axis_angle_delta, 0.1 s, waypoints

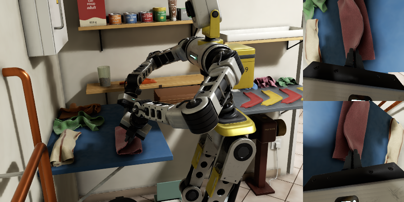R 408 -106 55, 29 53 -80, 78 35 51, 4. L 409 90 55, 28 -53 -80, -78 35 -51, 4. Base. Camera 455 1224 588, -12 -94 -31, -99 14 -5

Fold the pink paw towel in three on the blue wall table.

right position: -0.8 0.1 -0.7; rotation: -0.25 -0.88 0.41 8.0; gripper: 0.6
left position: -0.9 0.0 -0.7; rotation: 0.20 -0.89 -0.40 8.1; gripper: 0.0
base: 0.0 0.0 0.1
